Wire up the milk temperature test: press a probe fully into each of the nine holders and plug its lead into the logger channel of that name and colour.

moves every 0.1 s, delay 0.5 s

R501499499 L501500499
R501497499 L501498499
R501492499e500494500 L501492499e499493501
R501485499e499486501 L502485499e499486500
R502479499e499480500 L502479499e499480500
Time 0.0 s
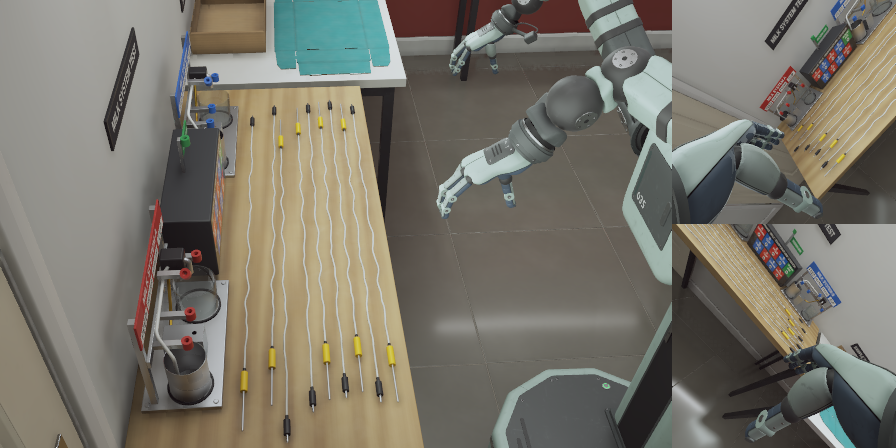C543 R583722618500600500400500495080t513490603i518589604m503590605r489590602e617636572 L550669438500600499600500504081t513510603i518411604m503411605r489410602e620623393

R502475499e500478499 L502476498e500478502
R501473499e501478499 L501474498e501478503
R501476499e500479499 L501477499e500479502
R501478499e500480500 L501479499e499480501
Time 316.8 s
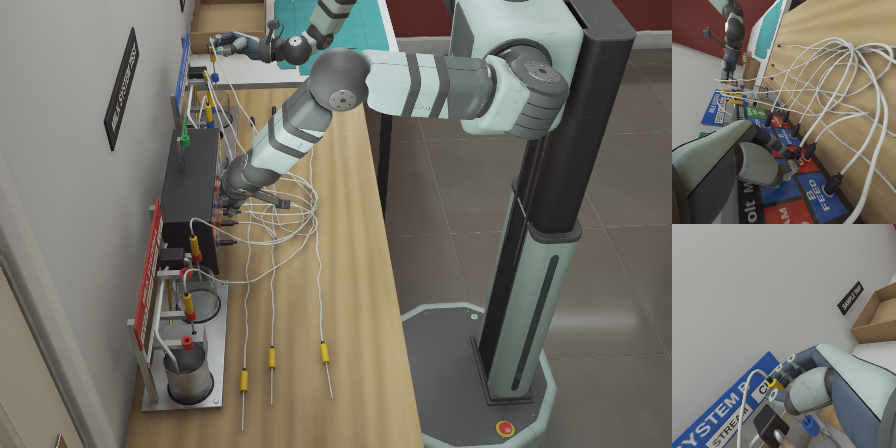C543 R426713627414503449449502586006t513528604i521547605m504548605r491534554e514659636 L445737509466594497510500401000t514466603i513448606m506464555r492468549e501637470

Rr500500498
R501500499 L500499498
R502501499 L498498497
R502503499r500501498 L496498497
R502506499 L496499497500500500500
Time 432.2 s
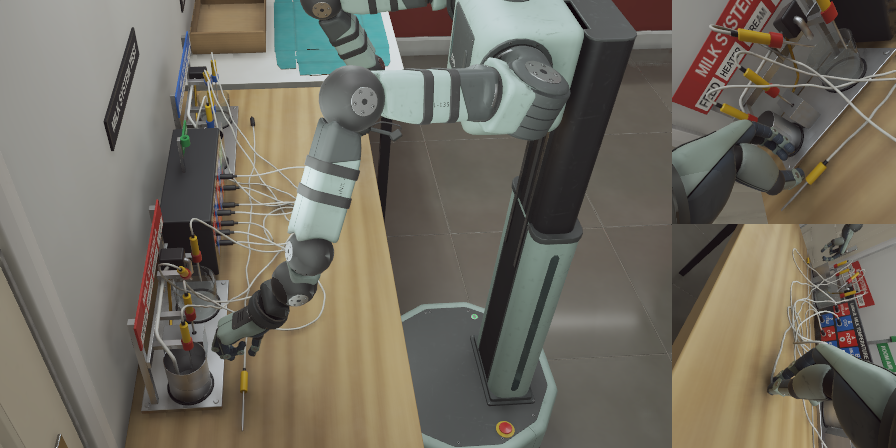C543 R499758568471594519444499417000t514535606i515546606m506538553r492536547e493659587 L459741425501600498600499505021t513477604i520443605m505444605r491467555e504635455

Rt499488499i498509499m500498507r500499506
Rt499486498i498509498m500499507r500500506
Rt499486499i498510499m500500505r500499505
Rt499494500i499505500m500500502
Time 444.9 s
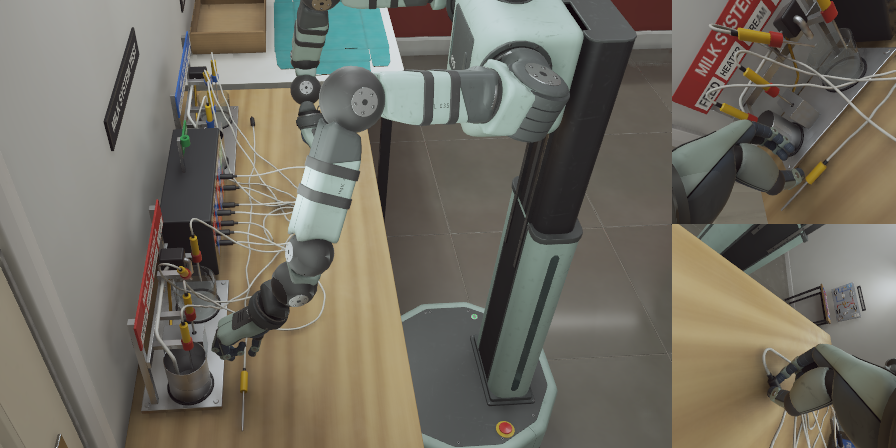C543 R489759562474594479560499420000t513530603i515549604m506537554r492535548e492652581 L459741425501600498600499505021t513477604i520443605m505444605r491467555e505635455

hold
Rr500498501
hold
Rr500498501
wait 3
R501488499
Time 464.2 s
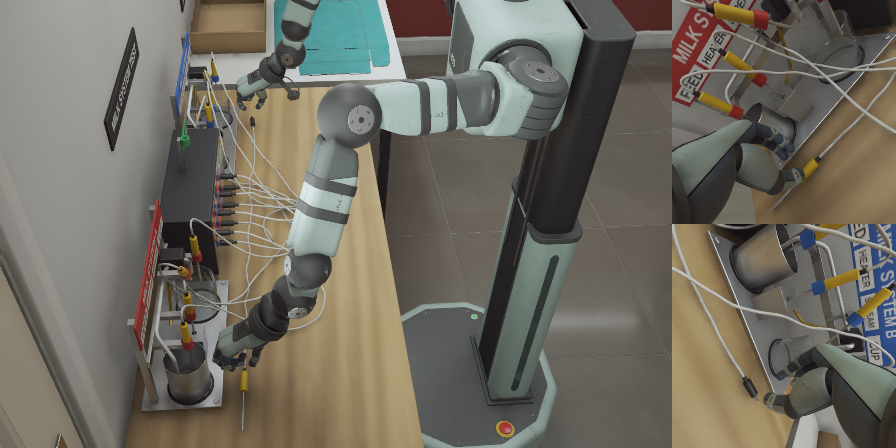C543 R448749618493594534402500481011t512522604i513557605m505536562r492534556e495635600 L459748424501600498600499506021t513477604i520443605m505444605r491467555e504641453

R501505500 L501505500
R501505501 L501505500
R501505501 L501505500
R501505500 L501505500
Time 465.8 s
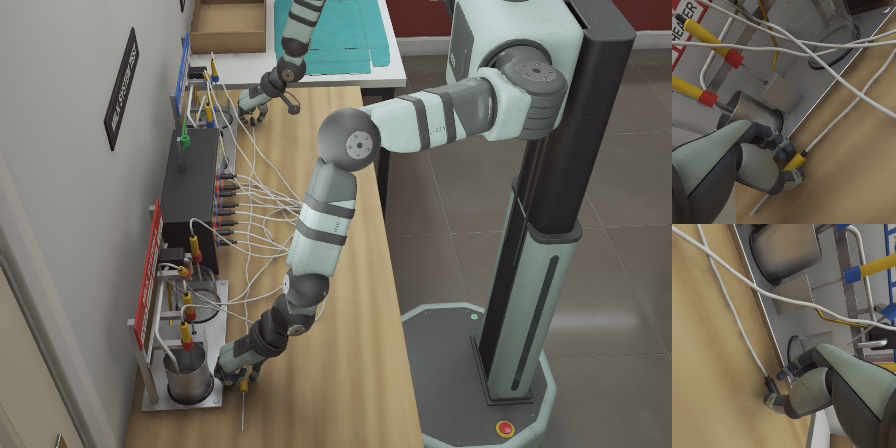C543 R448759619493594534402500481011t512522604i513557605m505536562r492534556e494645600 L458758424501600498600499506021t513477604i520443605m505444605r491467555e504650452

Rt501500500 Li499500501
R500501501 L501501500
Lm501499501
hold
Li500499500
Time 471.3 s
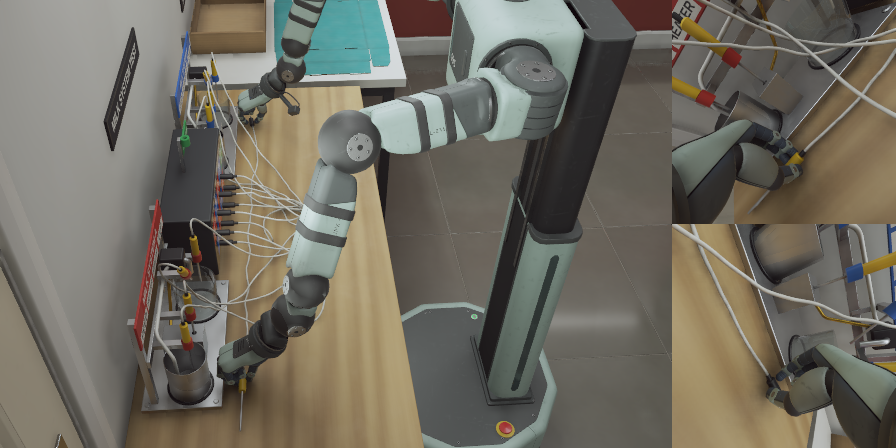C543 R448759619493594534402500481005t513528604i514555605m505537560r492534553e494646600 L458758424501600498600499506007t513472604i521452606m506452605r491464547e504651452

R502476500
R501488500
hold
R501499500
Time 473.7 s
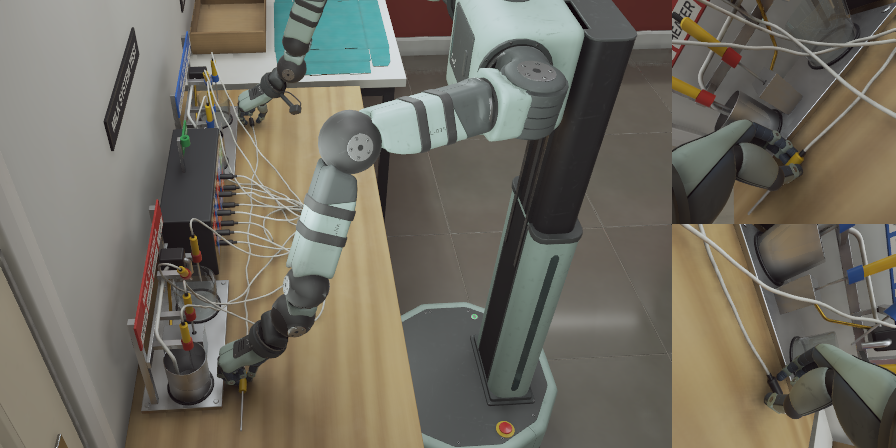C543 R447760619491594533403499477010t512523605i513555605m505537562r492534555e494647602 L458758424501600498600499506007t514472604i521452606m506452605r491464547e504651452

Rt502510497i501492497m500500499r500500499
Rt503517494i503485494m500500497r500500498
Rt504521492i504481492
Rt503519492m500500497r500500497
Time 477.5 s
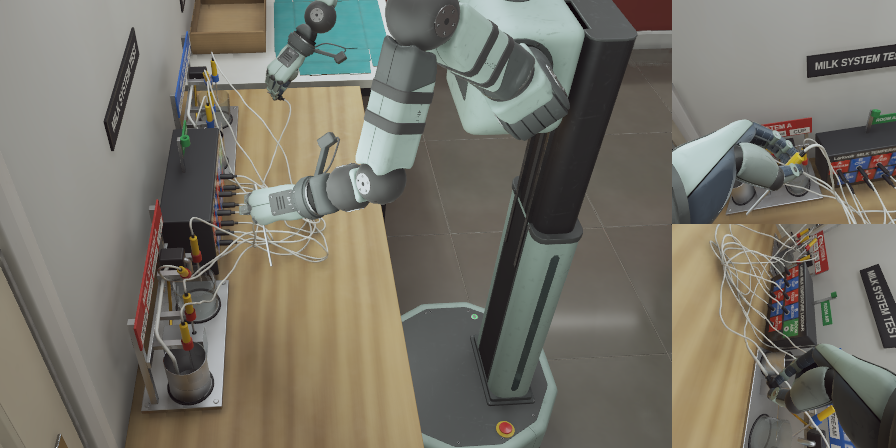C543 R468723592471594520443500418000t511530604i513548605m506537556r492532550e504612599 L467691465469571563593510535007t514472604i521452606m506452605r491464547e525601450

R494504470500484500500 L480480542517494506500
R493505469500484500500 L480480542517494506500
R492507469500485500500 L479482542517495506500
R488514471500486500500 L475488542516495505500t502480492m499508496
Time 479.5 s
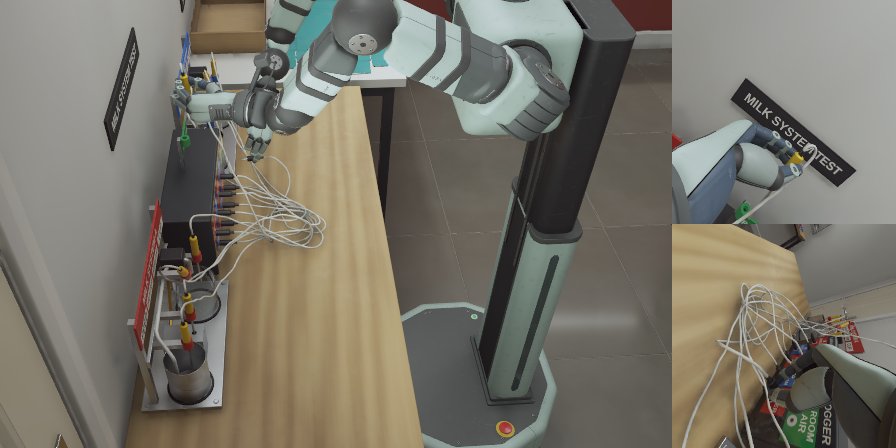C543 R456738554466594498507500400000t510530604i514548605m506537556r492532550e495631582 L431671520440501580580497560007t513472604i519452606m506452605r491464547e509614471

hold
L502499500
hold
R497499499500502500500 L498502500499500500500
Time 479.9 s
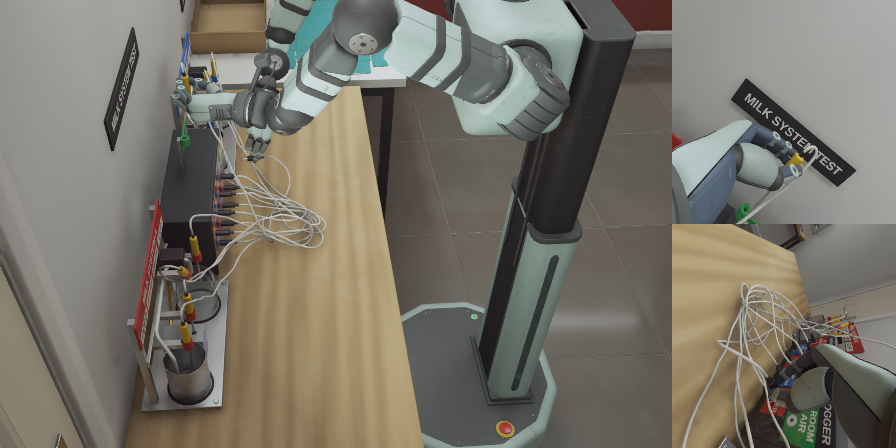C543 R456738554466594498507500400000t510530604i514548605m506537556r492532550e495631582 L431671520440501580580497560007t512472604i519452606m506452605r491464547e509614471

R487500498500507500500 L492509500498500500500
R481500497501509501500 L489513500498500500500
R481500497501508501500 L491510500
R486500498500506500500 L495507501499500501500
R491499499500503500500 L498506501
R494499500 L500506501
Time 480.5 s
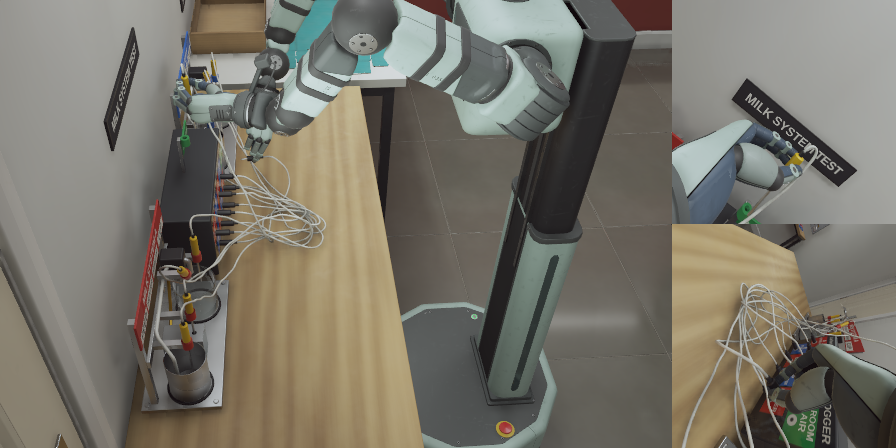C543 R455738554466594498505500400000t510530604i514548605m506537556r492532550e495631582 L430671520440501580580497560007t512472604i519452606m506452605r491464547e509614471

R496499500 L501506500
R497499499 L501507499
hold
hold
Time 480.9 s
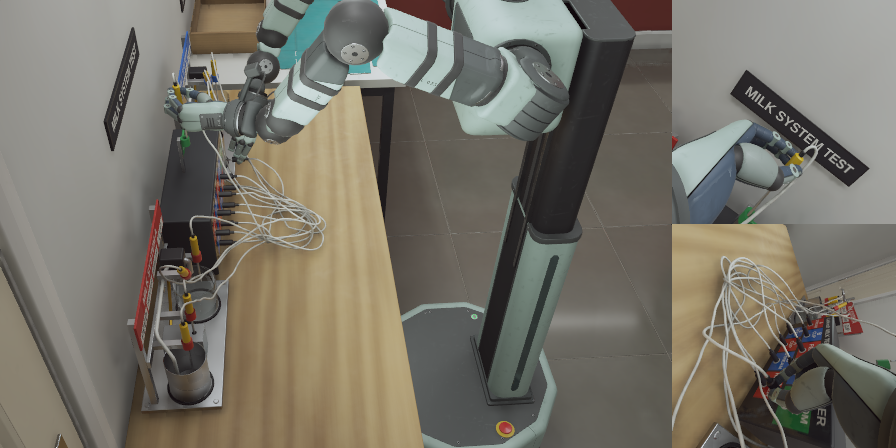C543 R447738553466594503494501400000t510530604i514548605m506537556r492532550e494632581 L426676520440503580580499560007t512472604i519452606m506452605r491464547e506619472

hold
hold
R498499501 L503501500
R495498501 L505496500t500480492i498513495m499510495
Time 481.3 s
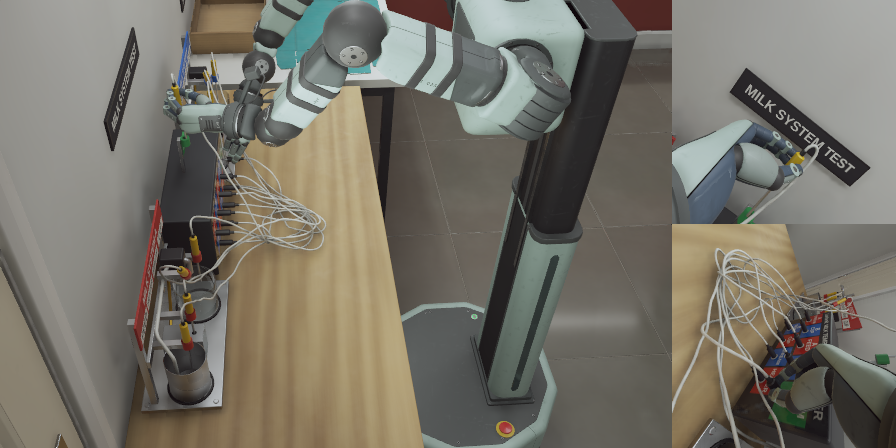C543 R445738553466594503493501400000t510530604i514548605m506537556r492532550e494633581 L425677520440502580580500560007t514472604i520452606m506452605r491464547e505621473

R494498502 L507491498
R494498501 L508486497
R496498501 L508487498
R496499500 L507492499
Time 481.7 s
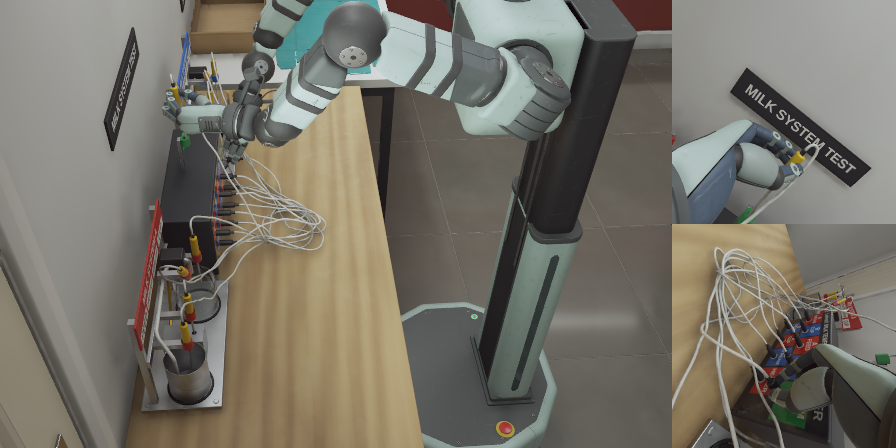C543 R445738553466594503493501400000t510530604i514548605m506537556r492532550e494634581 L425677520440502580580500560007t514472604i520452606m506452605r491464547e505621473

L504496499
R497500500
hold
L500500500
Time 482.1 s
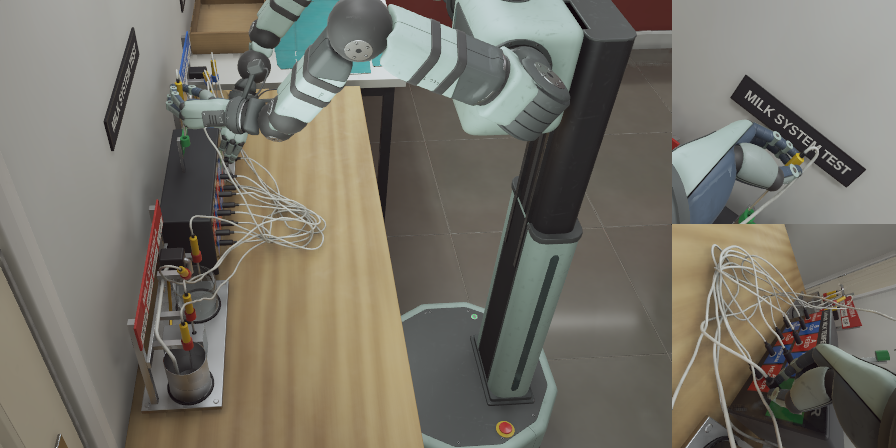C543 R443738553466594503494501400000t511530604i514548605m506537556r492532550e494634582 L428673520440503580580499560007t512472604i521453606m506452605r491464547e507617472

hold
Rr499500500
hold
Ri501489496r499501499
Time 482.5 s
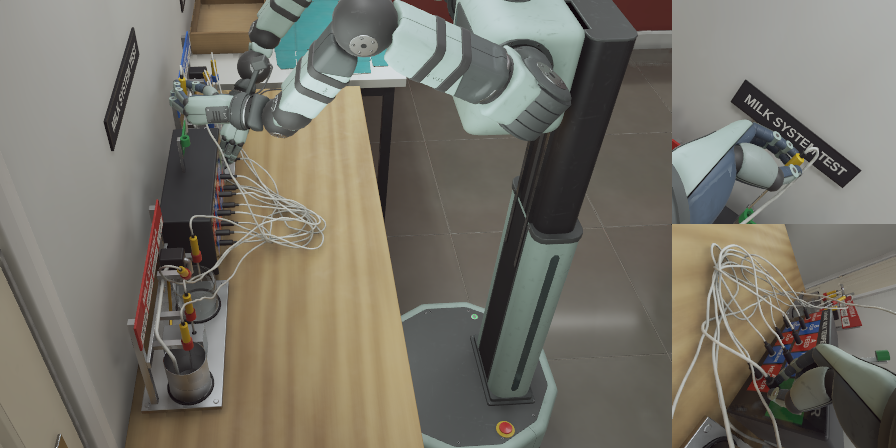C543 R443738553466594503494501400000t511530604i514548605m506537556r492532549e494635582 L429672519440503580580499560007t512472604i521453606m506452605r491464547e509615471

L500500500
L499500500
hold
Rr501499501
hold
Rr502499502
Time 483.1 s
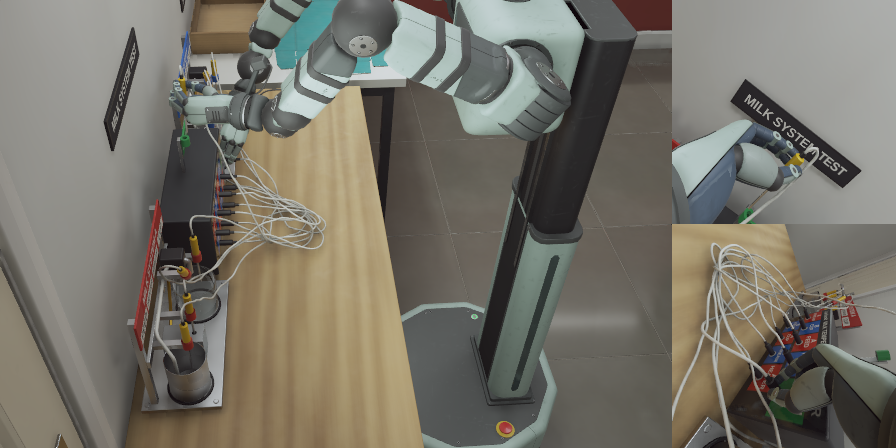C543 R443738553466594503493501400000t511530604i514548605m506537556r491532549e494635582 L429672519440503580580499560007t512472604i521453606m506452605r491464547e508615471

R499499500t501509497i501494498r501500500 L498503501501500499500
R501499500t501500500i500499500r499501499 L493508502503500497500
R502499501t500499500i500501500r499501499 L491510503504500497500
R503499500 L494509502503500498500
R507500500500497500500t500499500i500501500 L497507502
R512501501500492500500 L499506502
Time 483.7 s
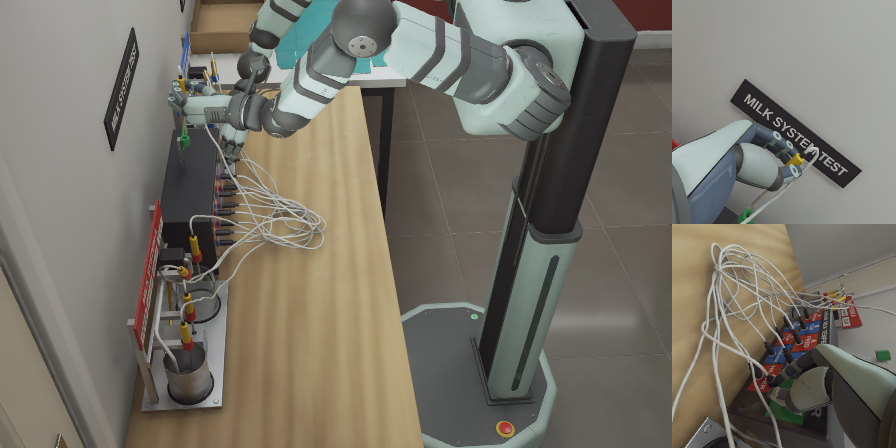C543 R443738553466594503494501400000t511531604i513549606m506537556r492531549e494635582 L429672519440503580580499560007t512472604i521453606m506452605r491464547e508615471

R513501502499491500500t501498500i500502500 L500505501
R511501501499492500500 L501506500
R506501500500495499500 L501507499
R502501500500498499500m500500502r500501503
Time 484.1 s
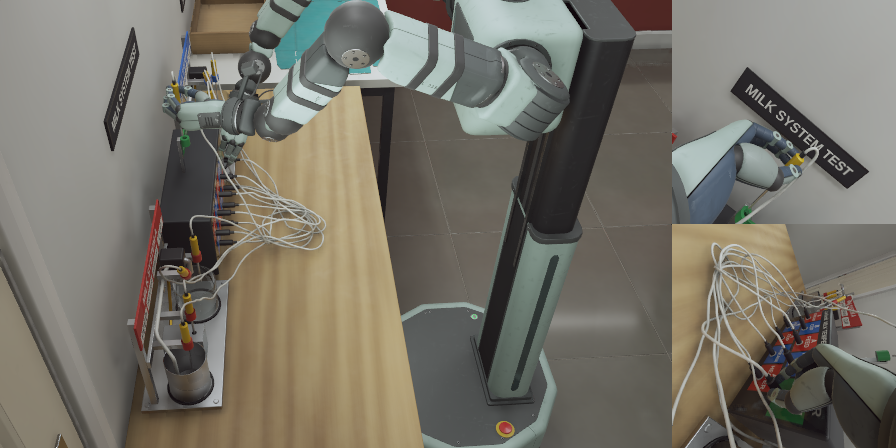C543 R443738553466594503493501400002t511529604i513551606m506537556r491532549e494634581 L425676520440502580580494560007t512472604i521453606m506452605r491464547e506619470

Rt501500500m500501503r500500504
Rm500501503r500501505
Rm500501503r500501504
Ri500499499
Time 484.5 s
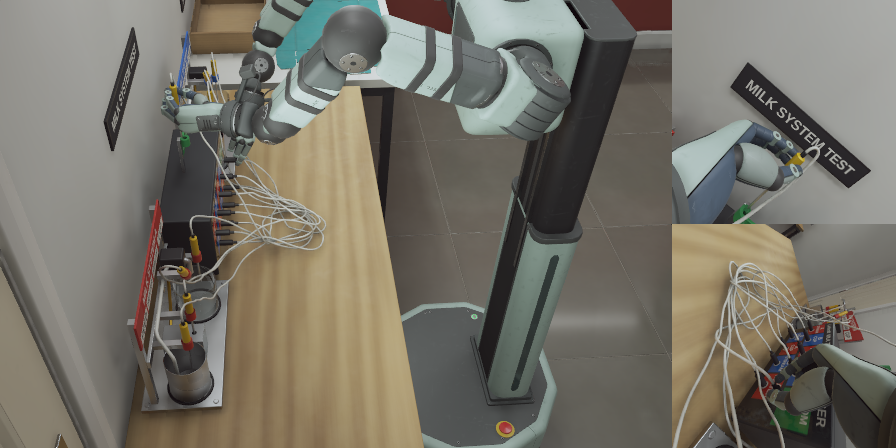C543 R448738553465594498505500400005t511527604i513552606m506537556r491532549e494635582 L424677521440500580580494560007t513472604i521453606m506452605r491464547e505622471

Rt500501500i500496499m500499504r500501502 L502505500
Rt500505500i500494500 L503501500e500498503
L505497499
Ri500495500 L508491498
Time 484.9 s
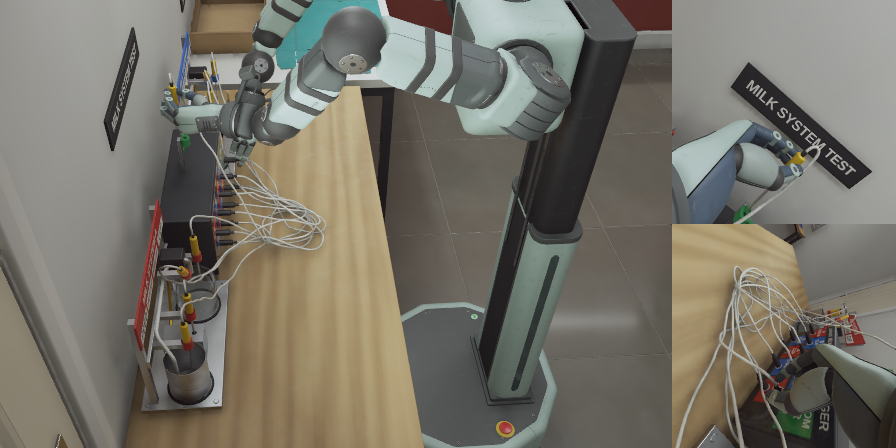C543 R448739553466594498507500400006t512527604i513553606m506538558r491533552e494636583 L424677521440500580580494560007t514472605i521453606m506452605r491464547e505622471

Rt500504500i501494499 L511487497
Rt500501500 L510486497
Rt501508498i502490497m500500499r500500499 L508491498
Rt502516494i503483493m500500497r500500497 L505495499
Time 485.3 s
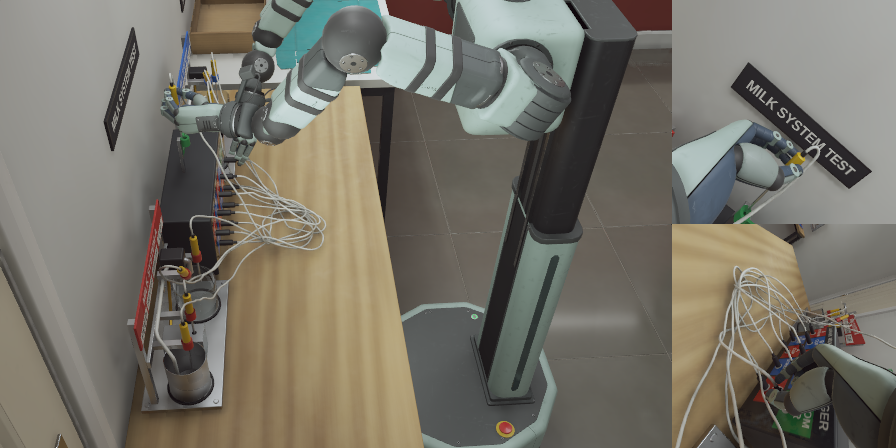C543 R448739553466594498506500400003t512528604i513550605m506537562r491534555e494635583 L424677521440501580580494560007t513472605i521453606m506452605r491464547e505621471

Rt503521491i504479490
Rm500500497
Rm500500497r500500498
Rr500500498
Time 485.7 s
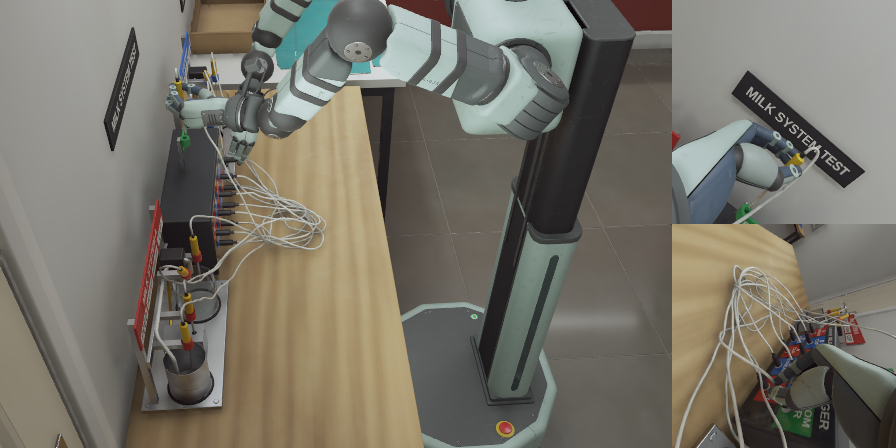C543 R448739553466594498506500400000t512531605i514546606m506537563r491534556e494635583 L428673520440502580580494560007t512472604i521453606m506452605r491464547e508616470

Rm500500497r500500498
Rt502515494i503485493r500500498
Rt502509497i502491496m500500497r500500498
R501497499t501507498i501493498r500501498
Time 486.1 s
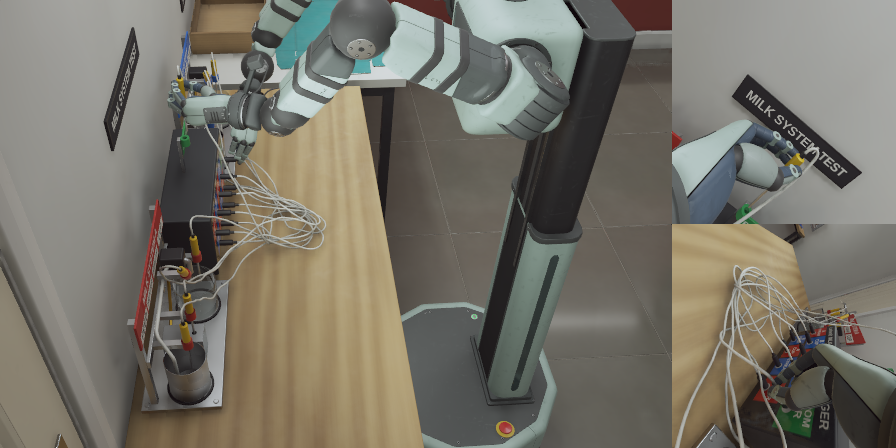C543 R448739553466594498506500400000t512532604i514544605m506537560r491534553e494635583 L428672520440501580580493560007t512472604i521453606m506452605r491464547e508615469

Rm500500498r500501498 L502498499
Ri501492497m500500498r500501498
Rt501510497i501491496m500501498 L502499499
hold
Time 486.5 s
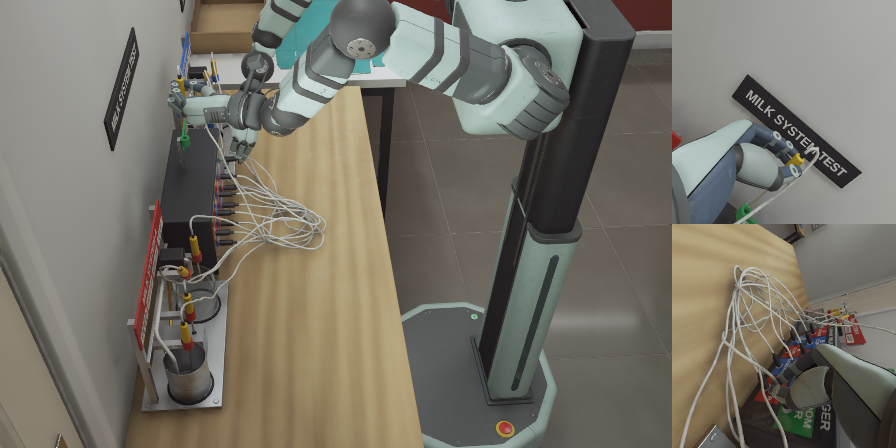C543 R448739553466594498506500400000t512533604i514542605m506537556r491534550e494635583 L428672520440501580580494560007t512472604i521453606m506452605r491464547e508615470

hold
Rt501508497i501493497m500500501r500501500 L500503501
Rt501502499i500499500m500499504r500499503 L498507501501500499500
Rt500496500i499507500m500500506r500499504 L497508501
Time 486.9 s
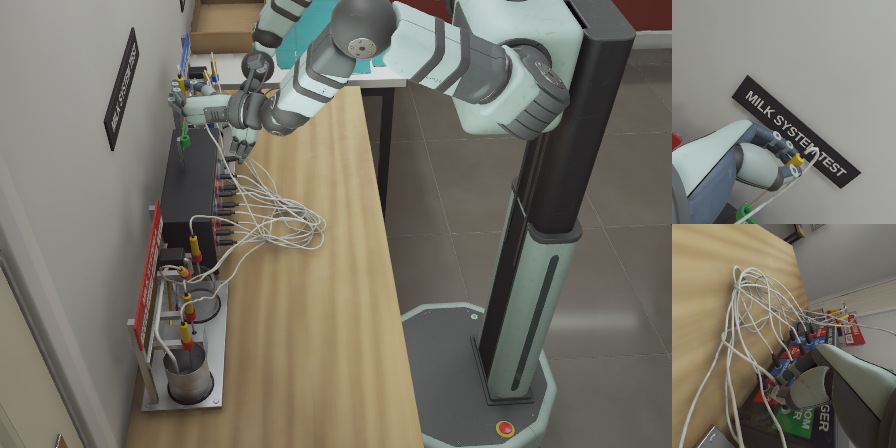C543 R448739553466594498506500400000t512532605i514543605m506537554r491535548e494635583 L429672520440501580580494560007t512472604i521453606m506452605r491464547e509615469

R501497499t500494500i499509500m500499508r500499504 L497507500501500499500
Rt500494500i499509499r500499505 L498507501
R502498500m500500502r500499505 L499507501
Rt500499500i499502500m500500502 L500505500
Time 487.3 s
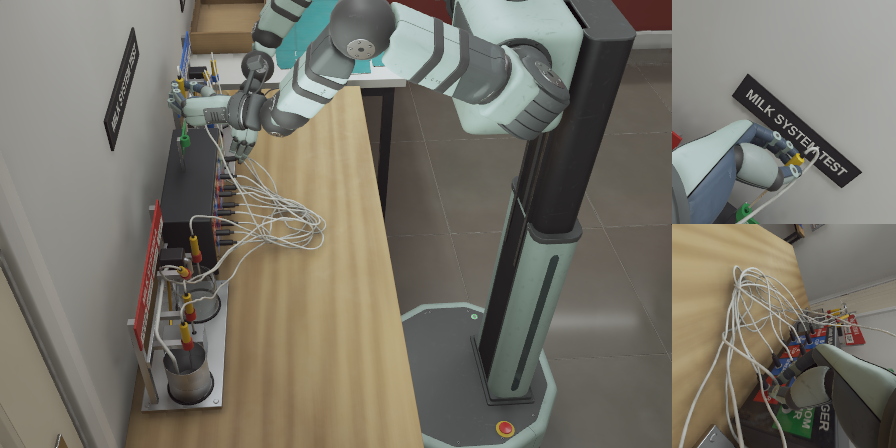C543 R448739553466594498506500400000t512533604i514543605m506538553r491536547e494635583 L428673520440501580580493560007t512472604i521453606m506452605r491464547e508615470

Ri500500501 L501503499
hold
Ri500499500
hold
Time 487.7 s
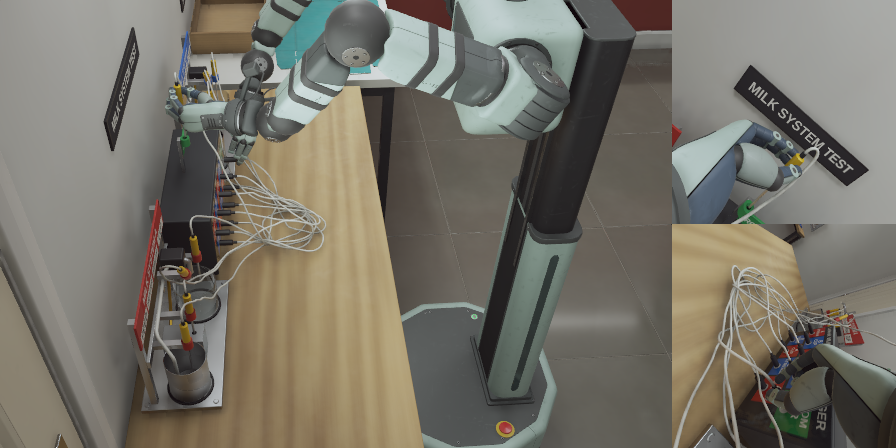C543 R448738553466594498506500400005t512527604i513551605m506537561r491534553e494635583 L427676520440501580580491560007t512472604i521453606m506452605r491464547e507619470

hold
hold
hold
R502500500
hold
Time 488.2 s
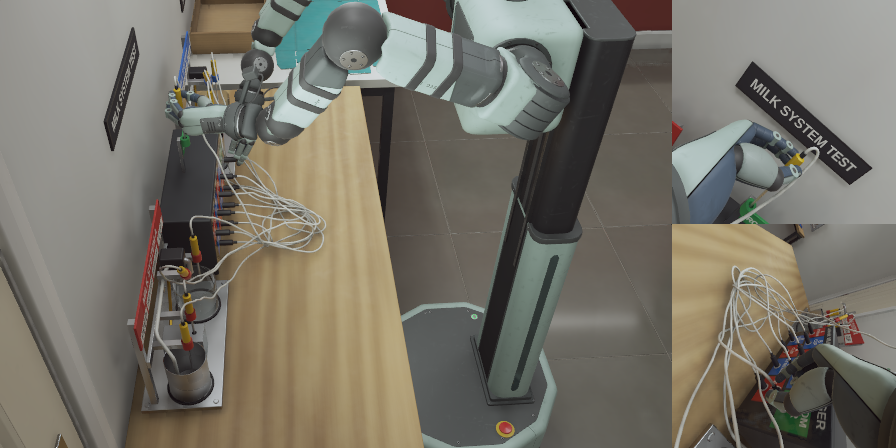C543 R448738553466594498506500400005t512526604i513552605m506537563r491534556e494635583 L426678520440501580580492560007t512472604i521453606m506452605r491464547e506620471

hold
R501499500
L501500500
Rt500501500i500499500 L501501500
Rt500505500i500496500 L501507500
L502513500
Rt500505500i500495500 L502515500
Rt500505500i500495500 L501515500
Rt500505500i501495500 L501511499
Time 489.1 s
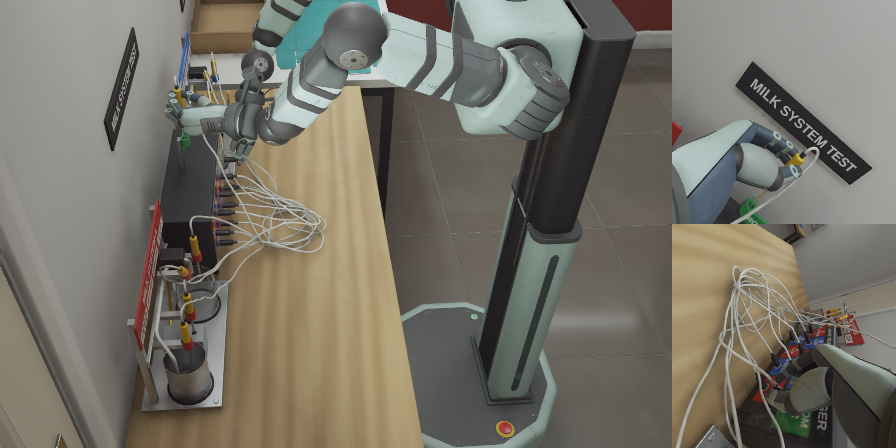C543 R448738553466594498506500400005t512526604i513552605m506537563r491534556e494635583 L426678520440501580580492560007t512472604i521453606m506452605r491464547e506620471

Rt500503499i500496499 L502507499
Rt501512496i502487496m500500498r500500498
Rt502520492i504480491m500500497
Rt502522491i504479490r500500497 L501503499
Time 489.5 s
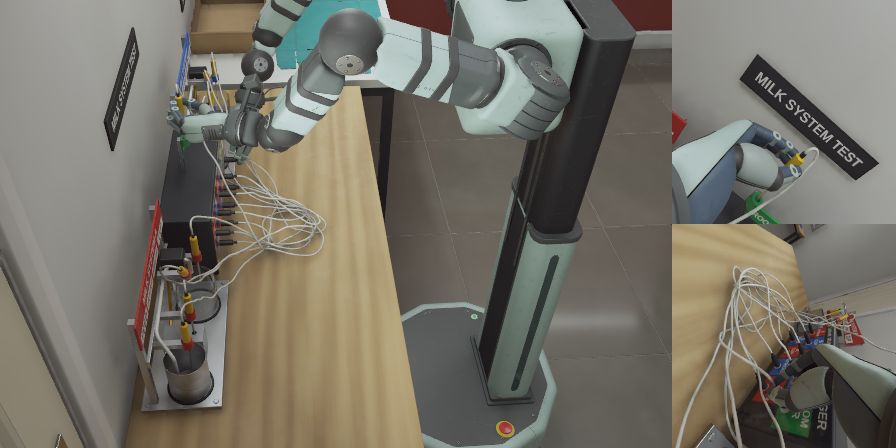C543 R448738553466594498506500400000t512530605i513548605m506537563r491534556e494635583 L426683520440501580580491560007t512472604i521453606m506452605r491464547e504624472

Rm500500497
Rr500499497
hold
Rr500499497
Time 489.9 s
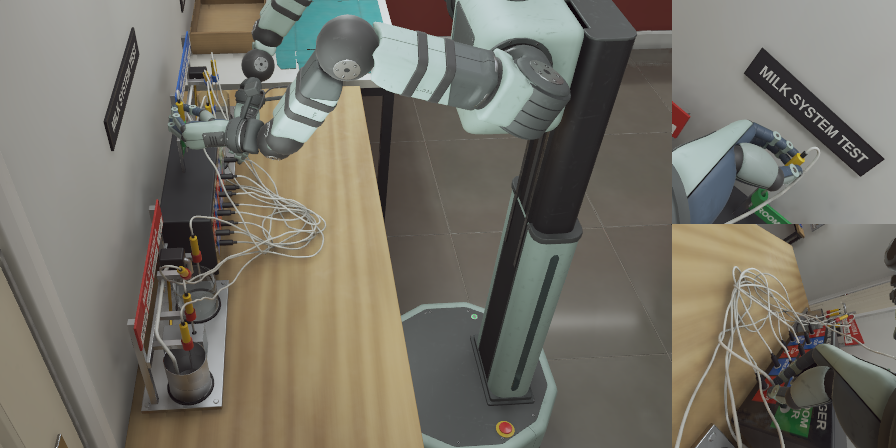C543 R448738553466594498506500400000t512532605i513546606m506537562r491534555e494635583 L426685520440501580580492560007t512472604i521453606m506452605r491464547e503626474

Ri504479490r500499498
hold
hold
hold
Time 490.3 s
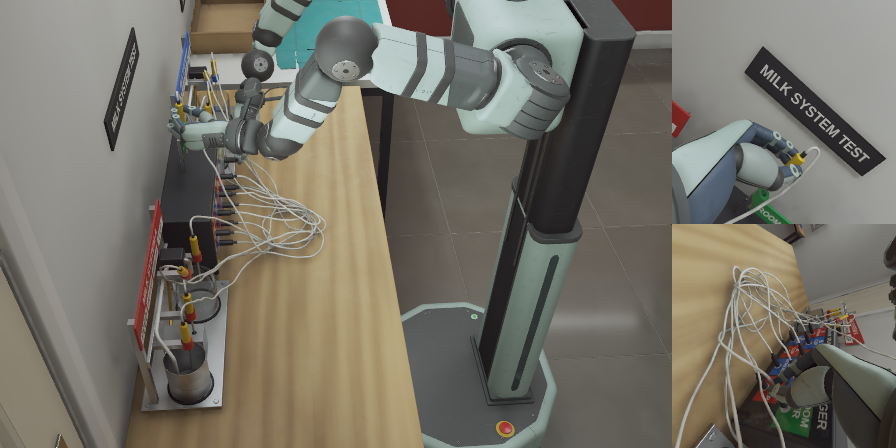C543 R448738553466594498506500400000t513533605i514546606m506537559r491533552e494635583 L426686520440501580580492560007t512472604i521453606m506452605r491464547e503627474

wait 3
R498499499 L502499500t500489497i498506498m499505498
R495499499 L502498500t500501500i500501500m500501500
R492499500 Li500499500m500499500
R489498500
R487498500 Lt501500499i500499499m500499499
R489499500 L500499499t501501500i500499500
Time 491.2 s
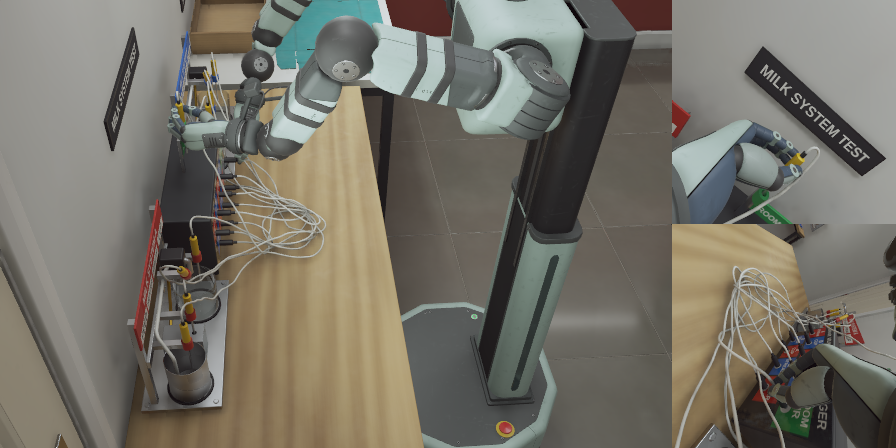C543 R448738553466594498506500400000t513533605i514546606m506537558r491532549e494635583 L426686520440501580580492560007t512472604i521453606m506452605r491464547e503627474

R489499500 L499498500t501505500i500494500m500495500
R489499500 L498497500i499492500m500494500r500501504
R489499500 L498498501t500502500i499494499m500496500r500502505
Ri503483492 L498499500t500499500m499498500r500502506
